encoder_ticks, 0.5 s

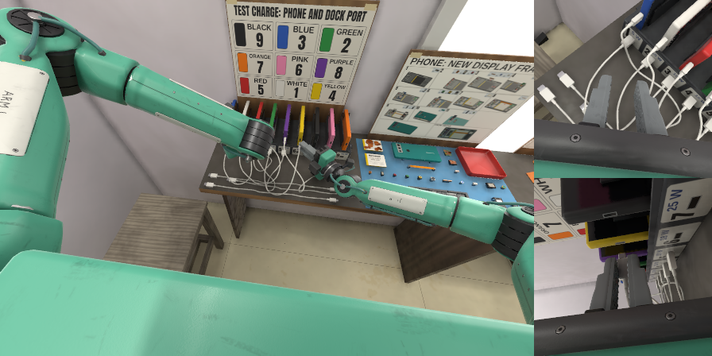R joints 57 38 -94 93 -78 -27 -127, 678 -44 82, 72 70 0, 0 0 -100, 11. L joints 102 26 -121 116 -127 91 -46, 588 171 147, 56 42 -71, 61 -79 1, 25. Torso joints 647. Base. Camera 129 9 629, 58 8 -81, 14 -99 0
2699,2477,984,3102,1157,1741,600,11,3203,2341,669,3363,600,3084,1528,25,647,0,0,2048

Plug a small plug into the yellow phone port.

2697,2476,983,3098,1149,1740,607,0,3222,2386,685,3314,801,3232,1736,25,650,0,0,2048
